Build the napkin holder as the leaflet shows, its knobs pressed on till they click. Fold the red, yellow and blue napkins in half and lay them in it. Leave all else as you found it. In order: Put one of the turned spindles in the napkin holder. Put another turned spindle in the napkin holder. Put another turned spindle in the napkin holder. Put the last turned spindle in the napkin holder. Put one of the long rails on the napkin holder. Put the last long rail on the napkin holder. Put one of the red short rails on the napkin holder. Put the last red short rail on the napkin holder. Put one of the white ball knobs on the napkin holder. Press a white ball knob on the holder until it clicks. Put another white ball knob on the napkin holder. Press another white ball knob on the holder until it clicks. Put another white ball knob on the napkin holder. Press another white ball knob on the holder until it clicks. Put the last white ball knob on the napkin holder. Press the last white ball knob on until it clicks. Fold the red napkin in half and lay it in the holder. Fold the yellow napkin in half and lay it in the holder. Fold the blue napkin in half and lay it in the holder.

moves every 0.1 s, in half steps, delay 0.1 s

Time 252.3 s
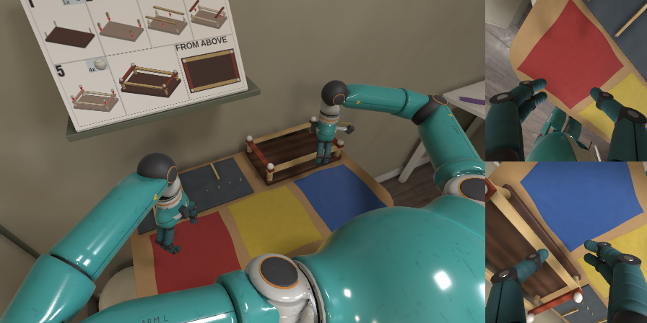C544 R558645405500600500490500401054t500464646i512535647m488535647e629603410 L455644334500600499542500591063t500543646i512463647m488463647e437584261

R436504438500486500500 L482516494502476501500t500493499i500508499m500508499
R439508440500486500500 L482516494502476499500t500497500i500501500m500501500
R435510443501486502500 L481516497500476500500t500492499i500505499m500505499
R432512448499486502500 L481518497500476500500t500498500i500497500m500497500
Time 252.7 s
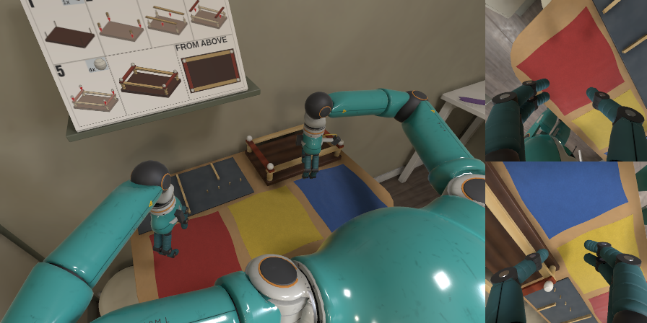C544 R545647392501600500501500400054t500464646i512535647m488535647e614601410 L451648333500600500525500597054t500538645i512467646m488467646e438583259

R431514450498488501500 L481518497500476500500
R430516452500488500500 L481516497500478500500
R428518453501488502500 L482516496500478500500
R426520453501488502500 L482518496500476500500
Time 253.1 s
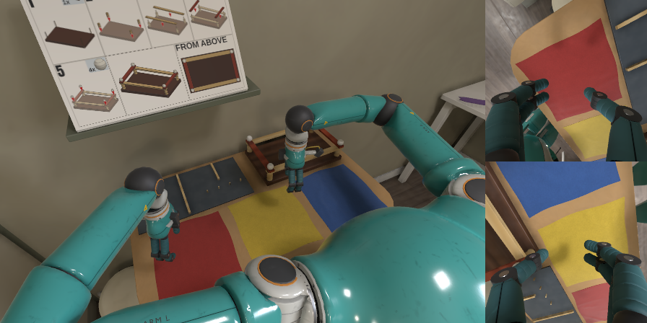C544 R532649382501600500509500400054t500464646i512535647m488535647e600602408 L447651332500600500510500600054t500536645i512465646m488465646e439583258

R428520455500490500500 L482518496500476500500
R428518455500490500500 L481516497500476500500
R428518455501488502500 L480516495500476500500
R428520455501488502500 L480518495500476500500
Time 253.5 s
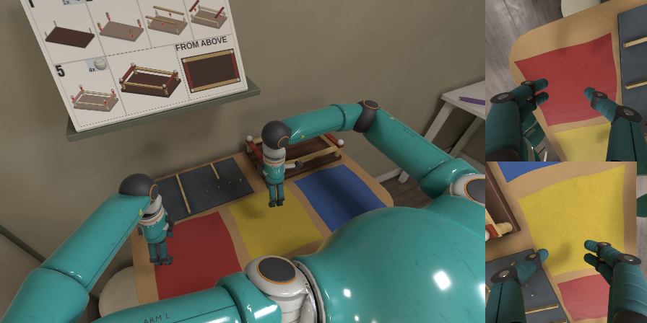C544 R514654371501600500519500402054t500464646i512535647m488535647e579604401 L443656331500600500489501599054t500536645i512465646m488465646e439582258

R428518455501490502500 L482518496501478502500
R428518453500490500500 L482516496501478502500
R428520453500488500500 L482516496502478499500
R428518455501488502500 L485516498502480499500
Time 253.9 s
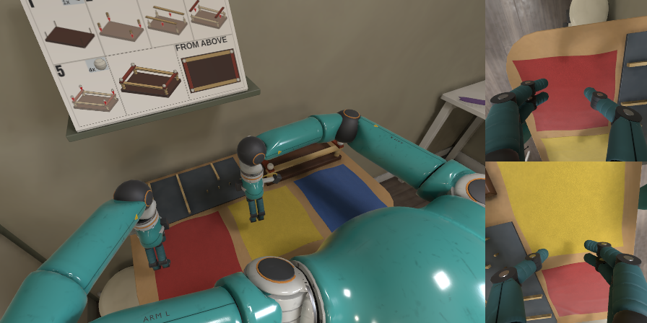C544 R498658361501600500527499404054t500464646i512535647m488535647e564606390 L439659330500600500472500596054t500536645i512465646m488465646e440582258

R429518457501490502500 L489516499500484500500
R431518458501490502500 L493518498500490500500
R440516462501490502500 L496518499500494500500
R450514468501492502500 L498518499
